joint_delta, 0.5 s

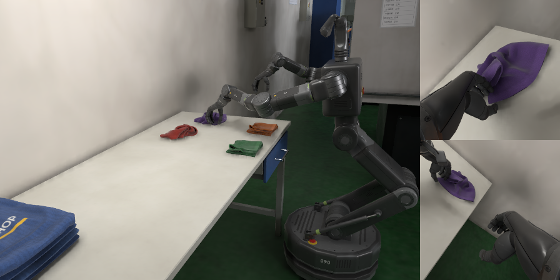R joints 69 56 -47 115 57 -90 46, 509 -268 957, 0 0 -100, 100 0 0, 56, tips 15 11 124, 21 82 125, 4 82 125, -13 83 122, -27 85 109. L joints 75 3 -60 48 36 -64 34, 701 18 819, 0 0 -100, -99 14 0, 28, tips 15 -25 124, 21 -68 125, 4 -68 125, -12 -69 122, -27 -70 109. Torso joints 228. Base. Camera -92 1843 1405, 39 -86 -33, -91 -41 -3

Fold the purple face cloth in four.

R500499500498500500499499t500500500i500500500m500500500r500500500l500500500 L496497499492498508499501t500500500i500500500m500498500r500500500l500500500 B500500500
